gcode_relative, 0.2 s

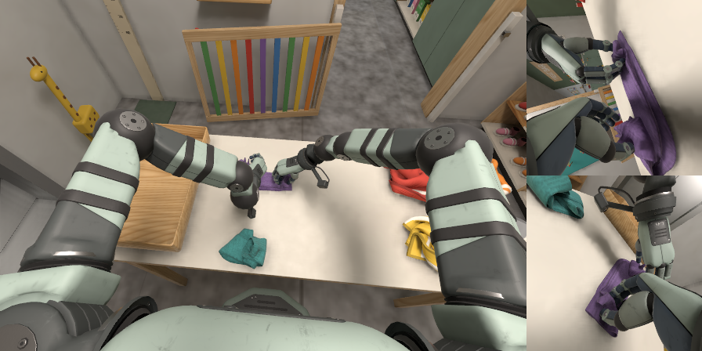R 519 -30 15, 0 1 -100, 1 100 1, 16, tips 13 28 104, 17 58 105, 4 55 105, -11 52 102. L 539 92 50, 54 52 -66, -71 70 -3, 40, tips 12 -13 105, 18 -65 105, 3 -65 105, -11 -66 102. Base. Head 5 58. Camera 123 6 686, 52 5 -85, 9 -100 0

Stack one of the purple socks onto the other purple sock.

T1 G91 G1 X0.0 Y0.0 Z0.0 A0.0 B0.0 C0.0 S16.6
T2 G91 G1 X-1.7 Y-1.4 Z7.6 A-0.9 B1.4 C0.0 S39.7
